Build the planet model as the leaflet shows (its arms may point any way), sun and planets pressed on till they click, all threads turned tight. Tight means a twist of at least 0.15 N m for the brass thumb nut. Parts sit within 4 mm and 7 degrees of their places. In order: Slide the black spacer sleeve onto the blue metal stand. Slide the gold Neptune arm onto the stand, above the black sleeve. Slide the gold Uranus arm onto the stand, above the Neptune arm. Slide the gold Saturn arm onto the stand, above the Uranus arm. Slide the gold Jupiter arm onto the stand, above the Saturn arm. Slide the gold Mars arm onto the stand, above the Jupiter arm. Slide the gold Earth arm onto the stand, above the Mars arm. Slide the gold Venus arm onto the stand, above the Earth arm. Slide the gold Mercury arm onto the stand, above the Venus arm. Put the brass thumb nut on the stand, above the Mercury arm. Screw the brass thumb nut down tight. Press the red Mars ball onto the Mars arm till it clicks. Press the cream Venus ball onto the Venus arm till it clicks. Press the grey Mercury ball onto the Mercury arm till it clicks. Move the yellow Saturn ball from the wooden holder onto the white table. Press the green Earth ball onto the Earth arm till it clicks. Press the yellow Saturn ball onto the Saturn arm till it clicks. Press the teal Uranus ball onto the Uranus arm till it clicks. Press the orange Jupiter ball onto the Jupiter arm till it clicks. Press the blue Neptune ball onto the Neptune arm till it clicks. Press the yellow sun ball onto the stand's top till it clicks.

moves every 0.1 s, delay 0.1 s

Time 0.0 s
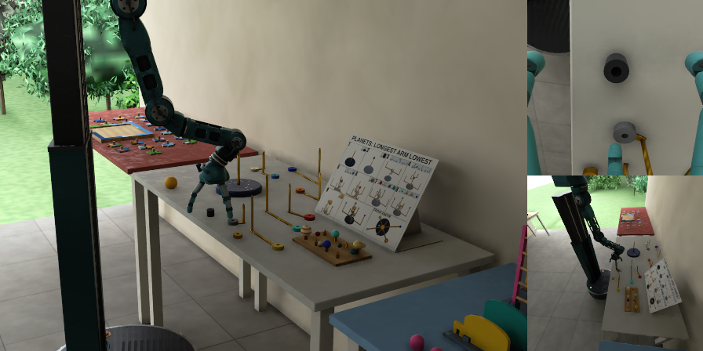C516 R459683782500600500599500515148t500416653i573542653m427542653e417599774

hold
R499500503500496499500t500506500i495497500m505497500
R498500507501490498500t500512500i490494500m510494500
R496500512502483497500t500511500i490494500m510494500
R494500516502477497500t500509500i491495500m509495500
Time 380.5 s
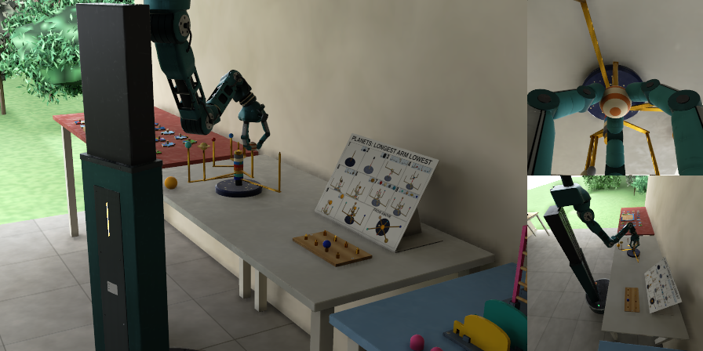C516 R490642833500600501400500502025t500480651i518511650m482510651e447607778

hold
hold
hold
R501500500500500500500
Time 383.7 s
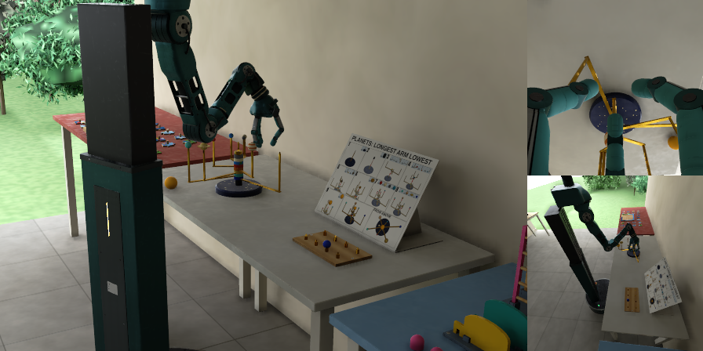C516 R502634804499600500401499512041t500471652i525514652m475514652e449612762

R521515454500506499500
R520514454500506499500
R520514453500507499500
R520515454500507500500
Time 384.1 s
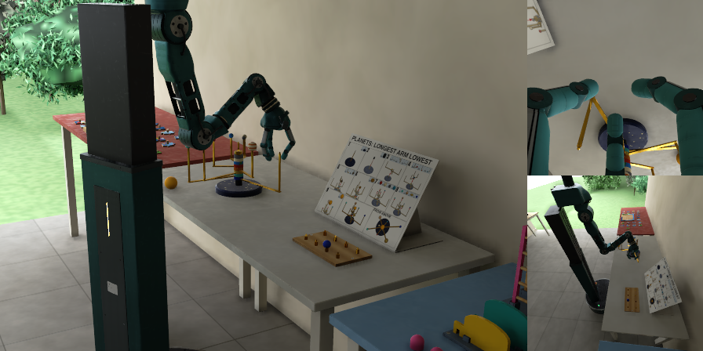C516 R511641784500600501402499521041t500471652i525514652m475514652e447615753

R521515455499507500500
R521515455499507499500
R521515454499507499500
R520515453499507499500
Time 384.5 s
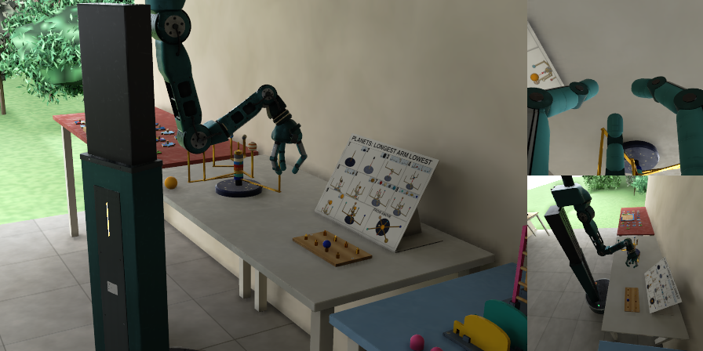C516 R518646767499600501405499530041t500471652i525514652m475514652e446615749

R521514454500507499500
R521514454500507500500
R521514454499506500500
R521514454499506499500
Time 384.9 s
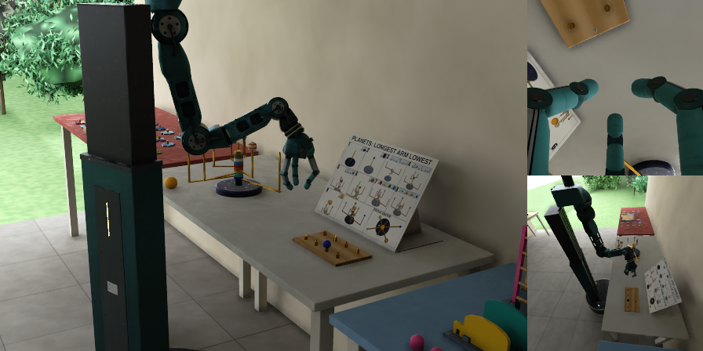C516 R528653744499600501409499541041t500471652i525514652m475514652e450614744

R520514455499506499500
R520514454499506499500
R521515455500505499500
R521516455500505499500
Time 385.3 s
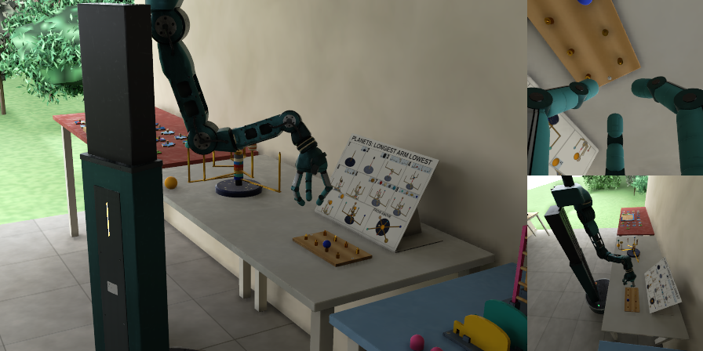C516 R536660724499600501413499549041t500471652i525514652m475514652e458612739

R519517458499504499500
R517519463499503500500
R513519473499503500500
R508517484499502499500
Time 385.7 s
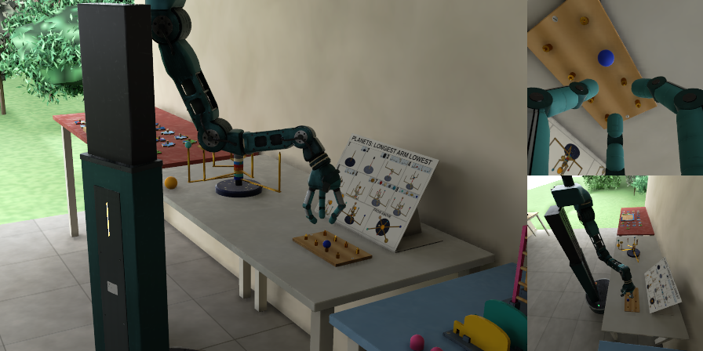C516 R544668707499600501416499554041t500471652i525514652m475514652e467608733

R503513493
R501507498
hold
hold
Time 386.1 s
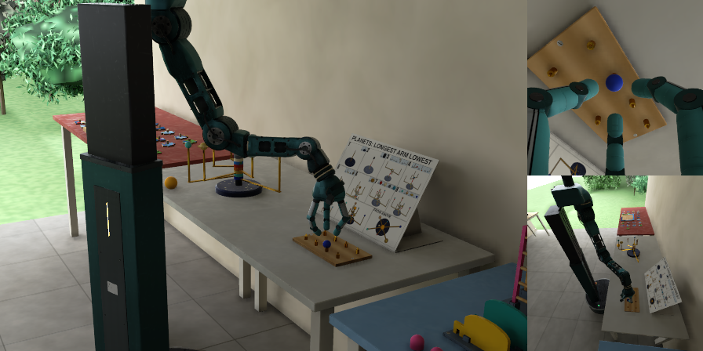C516 R545672703500600500416500555041t500471652i525514652m475514652e468608732

hold
R500507500i499499500m501499500
R500514500500501500500t500507498i491495497m509495497
R500517500t500501500i498499500m502499500
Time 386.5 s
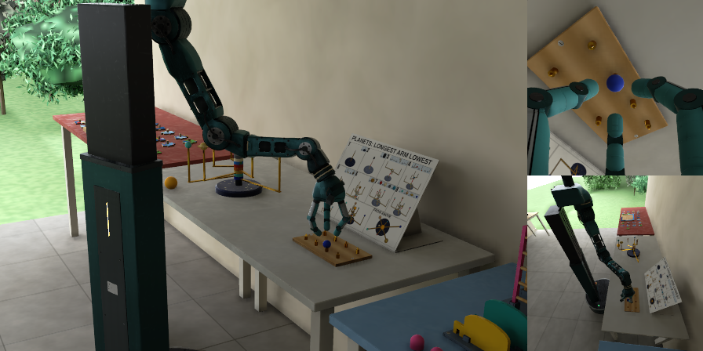C516 R545675703500600500416500555040t500471652i524514652m475514652e468607732

R500517501t500506498i492495497m508495497
R500515501t500498501i503502501m497502501
R500511500t500499501
R500506500
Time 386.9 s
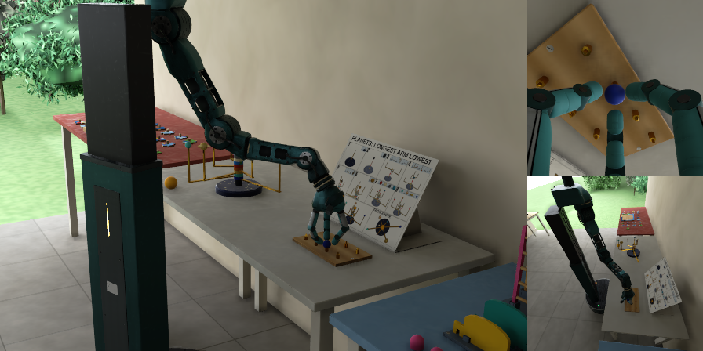C516 R545681704500600500417500555030t500475651i519511651m480511651e470607731

Rm498501501
hold
hold
Rt500505500i496498500m504498500
Rt500511500i491495500m509495500
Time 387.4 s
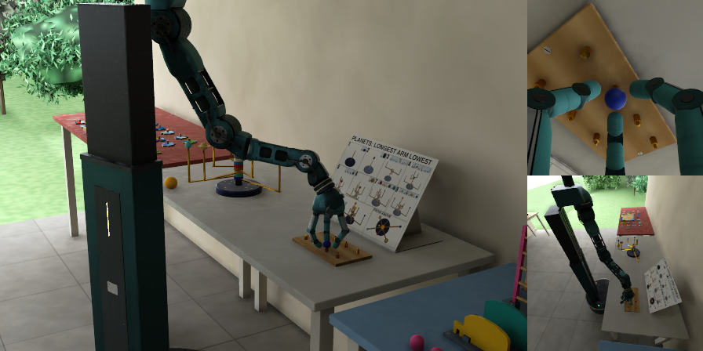C516 R545682704500600500417500555036t500474652i523513652m477513652e470607731

Rt500511500i490495500m510494500
Rt500502499i497498499m503498499
Rt500508496i489494494m512493494
Rt500516491i480488487m520488487
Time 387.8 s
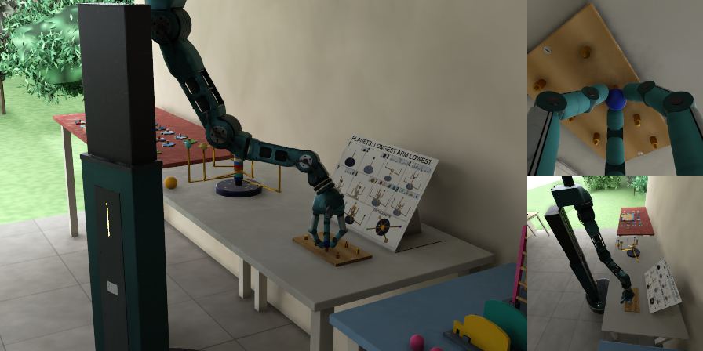C516 R545682704500600500417500555020t500482652i516509652m484509652e470607731

Rt500521489i475486484m525486483
Rt500519490m524486484
R500496500
R500488500
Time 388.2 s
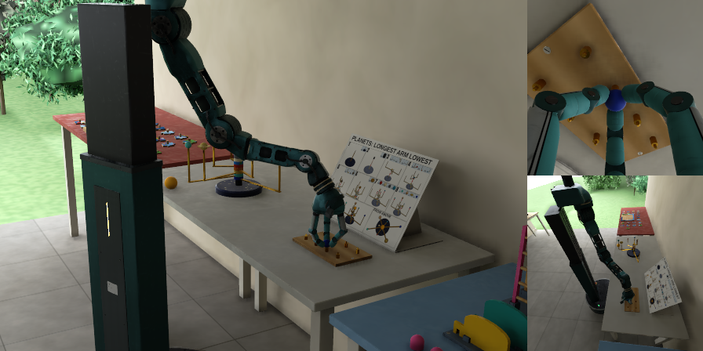C516 R545682704500600500417500555016t500484651i514508651m486508651e470607731

R499478503
R496470510500499500500i477486485
R493468521500498500500
R490471534500497500500
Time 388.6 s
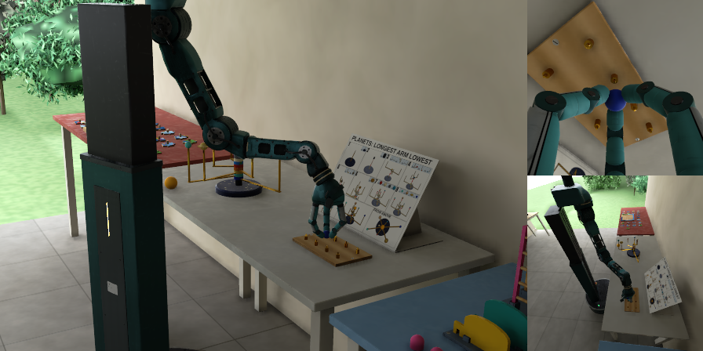C516 R545672706501600500416501555016t500484651i514508651m486508651e465609734

R488476543500496501500
R487480547500496501500
R487482547500496501500
R486483547500495501500
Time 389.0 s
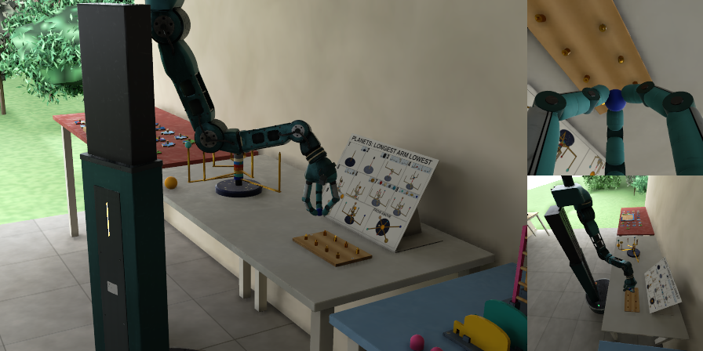C516 R540662725501600499413501550016t500484651i514508651m486508651e458612741

R486482547501495500500
R486482547501495500500
R486483548500495501500
R487483548500494501500
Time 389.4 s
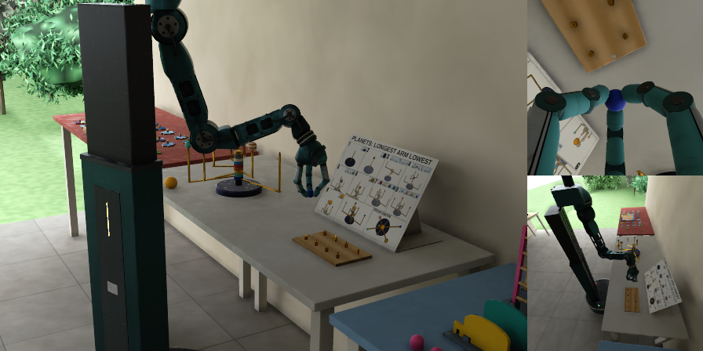C516 R535655742501600500410501544016t500484651i514508651m486508651e454613745

R487483547501494501500
R487483547501495501500
R487482547501495500500
R486482547500494500500
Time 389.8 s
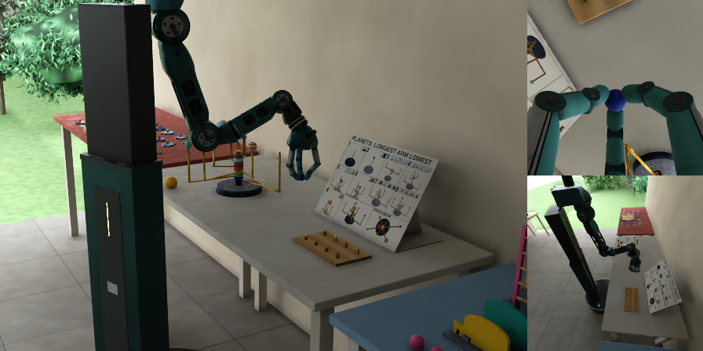C516 R529647763500600500407501537016t500484651i514508651m486508651e454613750

R486483547500494501500
R486483547501495501500
R487482547501495501500i478486485m523486485
R487482547500495500500i478486485m523486485
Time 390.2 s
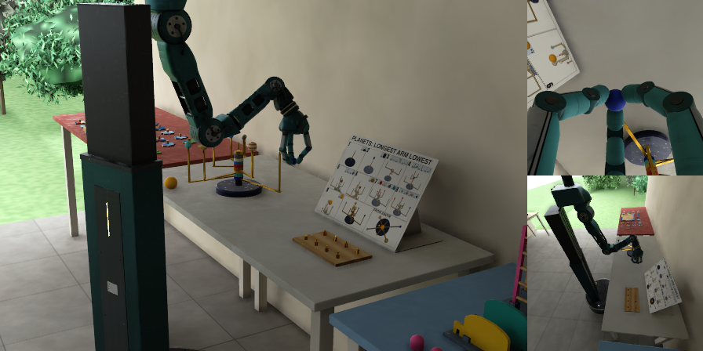C516 R523639786500600500404501529016t500484651i514508651m486508651e457611760

R487483547500496500500i478486485m523486485
R486484547500496501500i478486485m523486485
R486487545501497501500i478486485m523486485
R488492541501497500500i478486485m523486485
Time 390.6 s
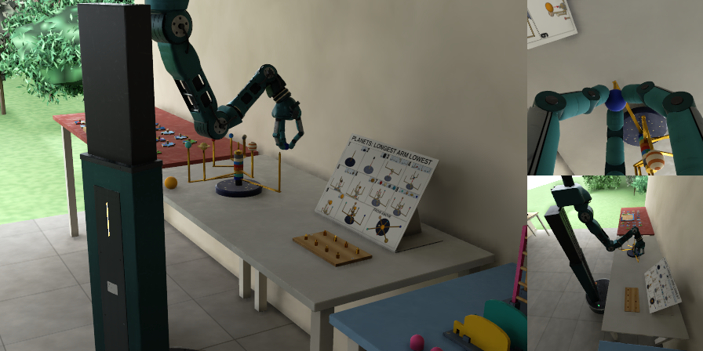C516 R517632806500600499403500522016t500484651i514508651m486508651e459606772

R491499532i478485485m523486485
R494506520500498500500i478485485m523486485
R497508510i478485485m523486485
R499505503i478485485m523486485
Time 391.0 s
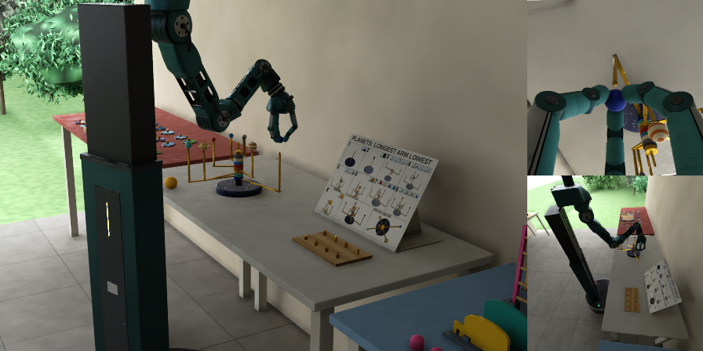C516 R514632818501600499402501520016t500484651i514508651m486508651e459605776

Ri478485485m523486485
Ri478485485m523486485
Ri478485485m523486485
R500504500i478485485m522486485
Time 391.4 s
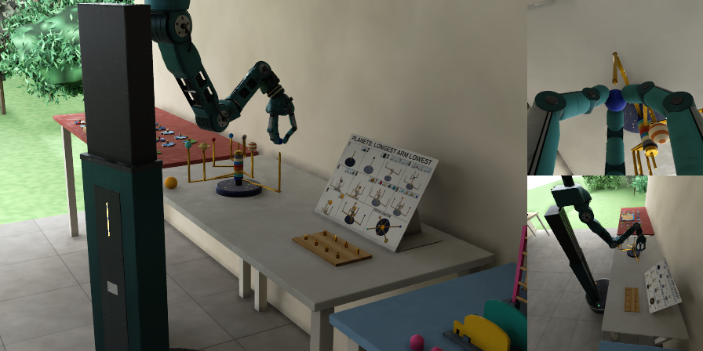C516 R514633818500600500402501519016t500484651i514508651m486508651e459605776

R500512500i478485485m522485484
R501516500500500501500i478485485m522485484
R501514500i478485485m522485485
R500510500i478485485m522485485
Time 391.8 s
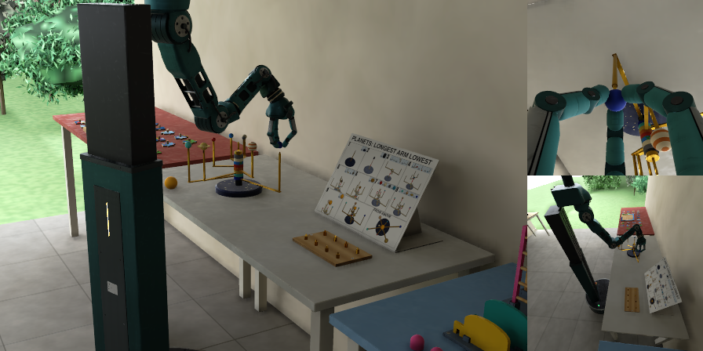C516 R514637819500600500402500519016t500484651i514508651m486508651e458605775

R499509500i478485485m522485485
R500506500i478485485m522485485
R500503500i478485485m522485485
Ri478485485m522485485
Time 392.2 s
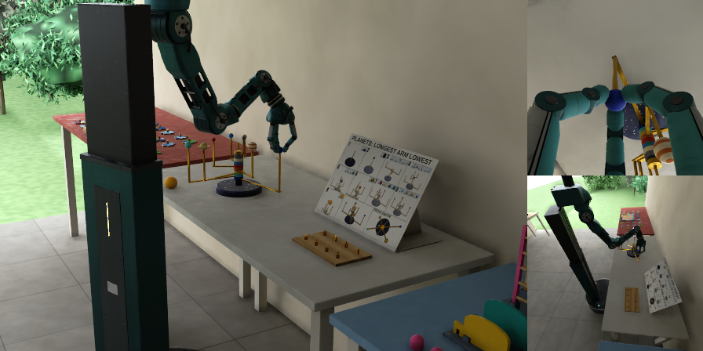C516 R514641819500600500402500519016t500484651i514508651m486508651e457606774

Ri478485485m522485485
Ri478485485m522485485
Ri478485485m522485485
R500502501i479485485m522485485
R500504501i479485485m522485485
R500506500i479485485m522485485
R499508500i479485485m522485485
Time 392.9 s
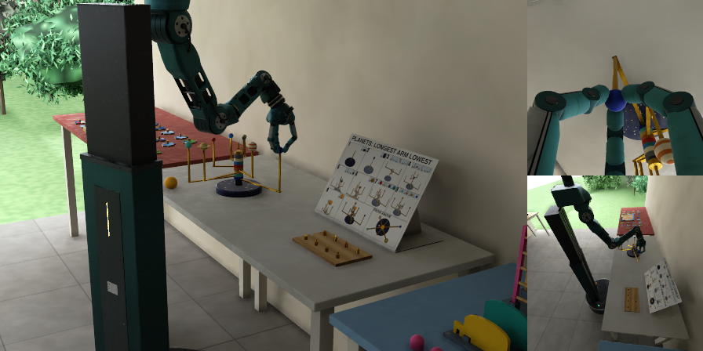C516 R514641819500600500402500519016t500484651i514508651m486508651e457606774

R499510500i479485486m522485485
R499511501i479485485m522485485
hold
hold
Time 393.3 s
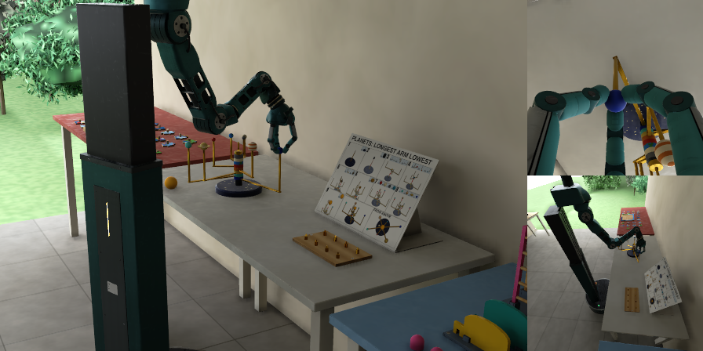C516 R514642818501600500402501519016t500484651i514508650m486508651e457606774

R502501502500500500500
hold
hold
hold
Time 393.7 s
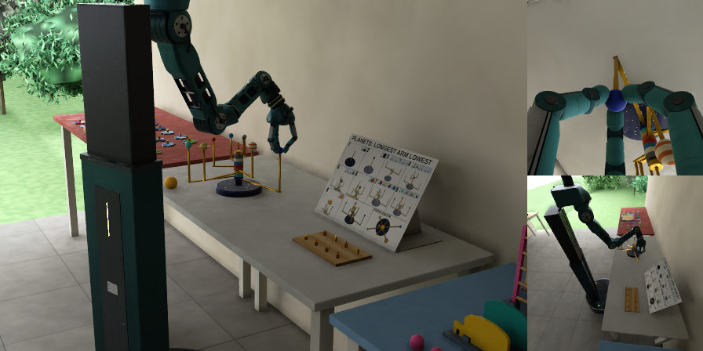C516 R514641819500600500402500519016t500484651i515508650m486508651e457606774

R501500500
hold
R501501501
hold
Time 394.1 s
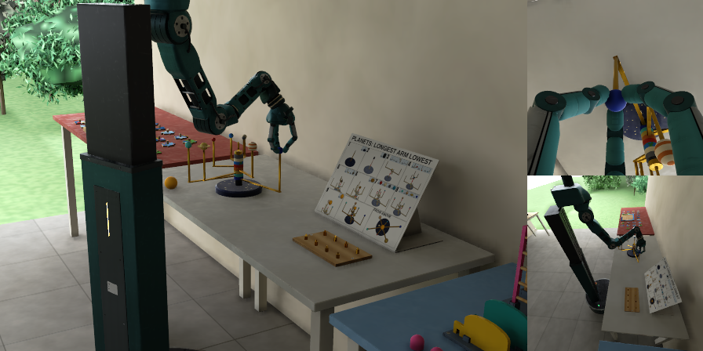C516 R514641819500600500402500519016t500484651i515508650m486508651e457606774

Rt500517491i478487486
Rt500509496i489493494m511493494
Rt500499500i500500501m501500500
Ri501500500m499500500
Rt500498500i501501500m499501500
Ri501501499m499501499
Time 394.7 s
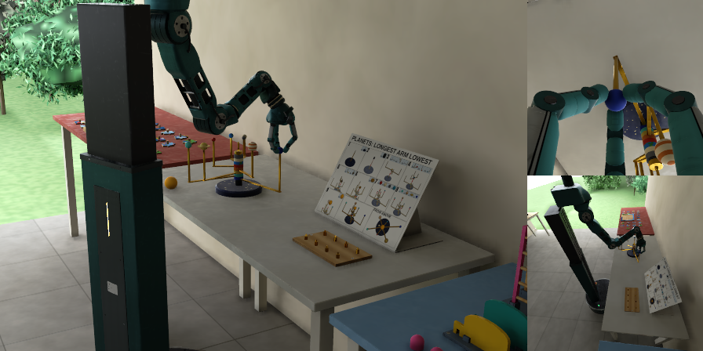C516 R514641819501600501402500519020t500482652i516509651m484509651e457606774

Rt500497500i502501500m498501500
Rm498501500
Ri501501500
R500495499500500501500
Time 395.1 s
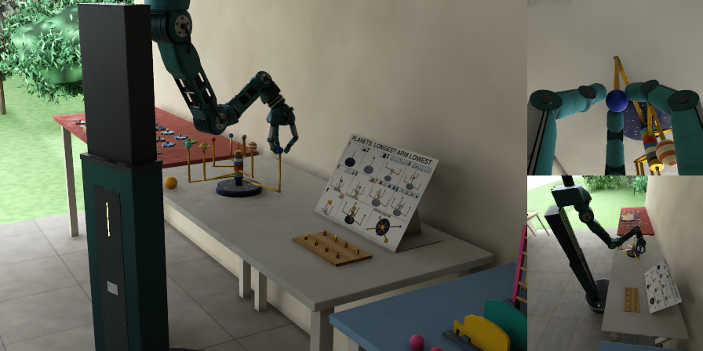C516 R515642819501600500402500519024t500480652i518510651m483510651e457606774

R499486498
R496476500t500498500m499501500
R492468502500499500500t500498501i501501501m498501501
R480471508499496500500t500498501m498501501
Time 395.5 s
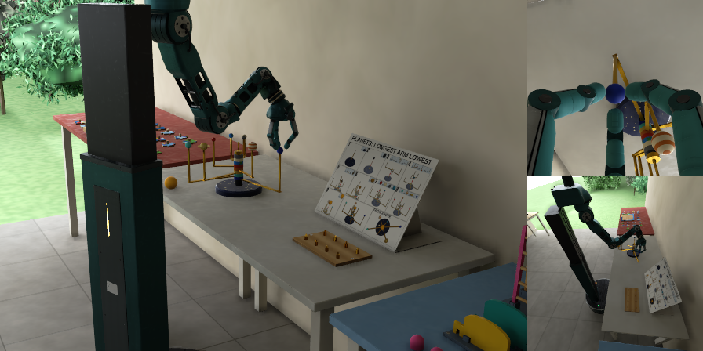C516 R513634819500600501402500519026t500479652i519511651m482511651e458605776

R465482515499494500500t500498501i502501501m498501501
R454495520500493500500
R450502521500492500500
R451504520500491501500
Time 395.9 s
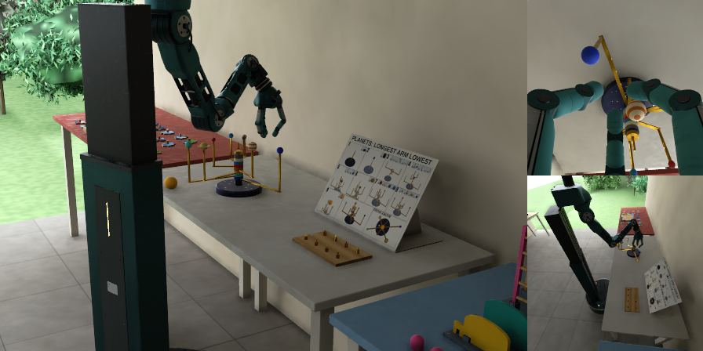C516 R501628824500600500401500512030t500477653i520512652m480512652e453605779

R451505520500489501500
R452506520500489501500
R452506520500489500500
R451506521500488500500
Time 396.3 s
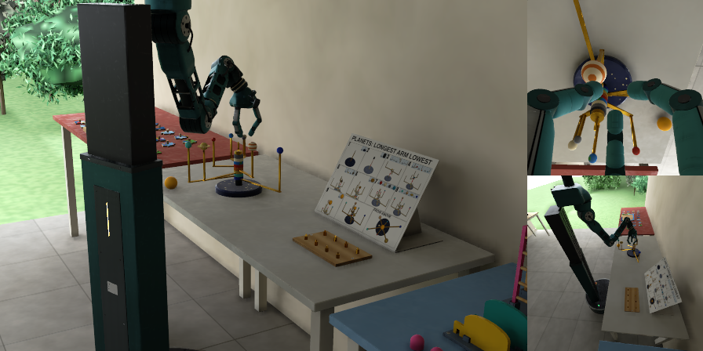C516 R477630834500600500400500495030t500476653i520512652m480512652e442607780

R451505521500487501500
R451505520500487501500
R451505520500487501500
R452506520500487501500
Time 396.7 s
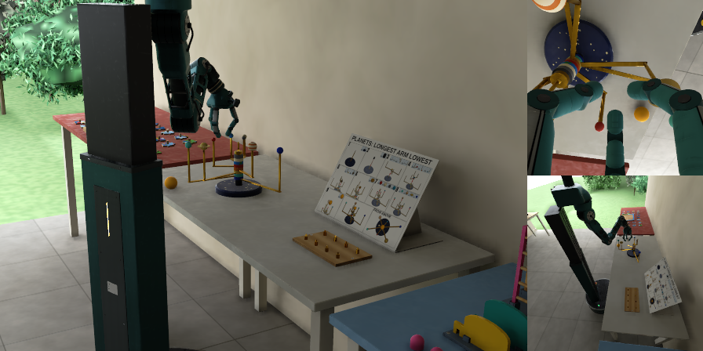C516 R456632844500600500403500476030t500476653i520512652m480512652e433607783

R452505521500487501500
R451505521501488501500
R451505520501488500500
R452509520501488500500
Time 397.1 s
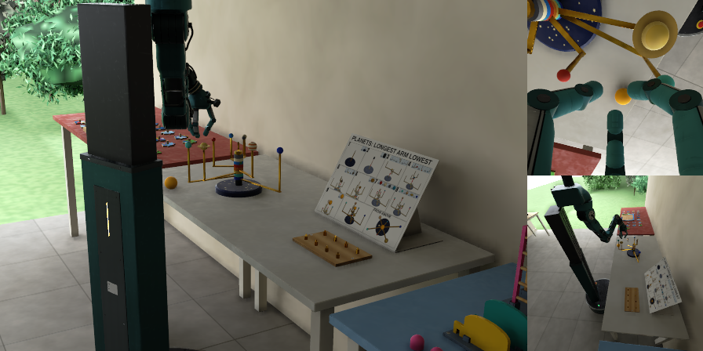C516 R438634852500600499408500460030t500476653i520512652m480512652e427605786

R455514519500488501500
R461525516500489501500
R469536513500489501500
R478545509501490501500
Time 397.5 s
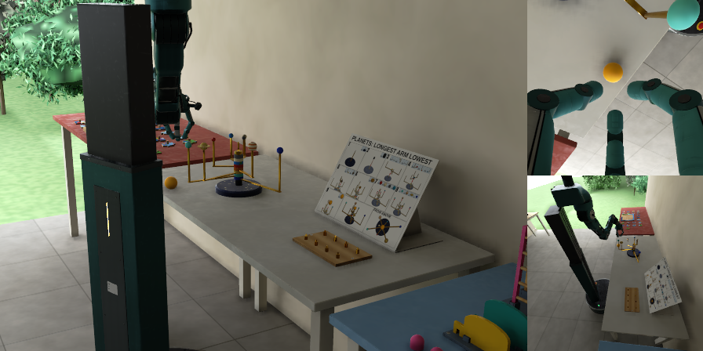C516 R417643861500600499418500443030t500476653i520512652m480512652e418601790

R487550506501491500500
R493550503501492500500
R496545501501494501500
R499537500501496501500
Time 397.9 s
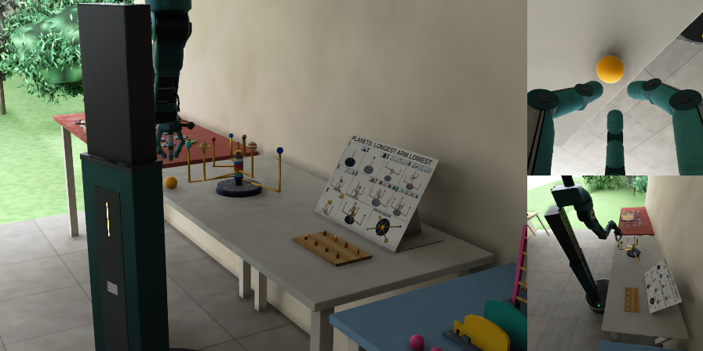C516 R411663863500600499426500433031t500476653i520512652m480512652e417602789

R500527500501497500500
R501515500501498500500
R500506500
hold
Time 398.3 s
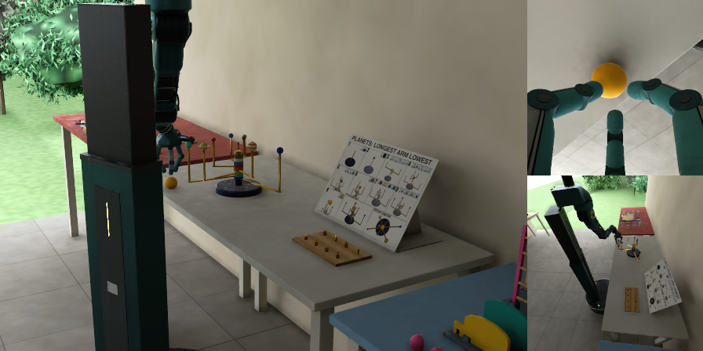C516 R411673864500600500429500430031t500476653i520512652m480512652e417601789

hold
Rt500499500
Rt500494500i505503500m494503500
Rt500488500i510506500m489506500
Rt500486500i513507500m487507500
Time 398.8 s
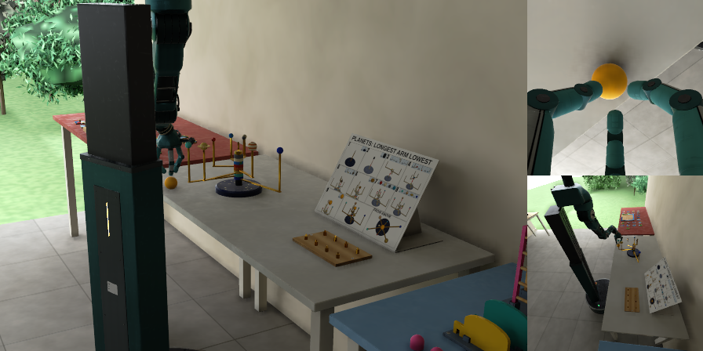C516 R411673864500600500429500430036t500473653i523513652m477513652e417601789

hold
hold
hold
R501504502
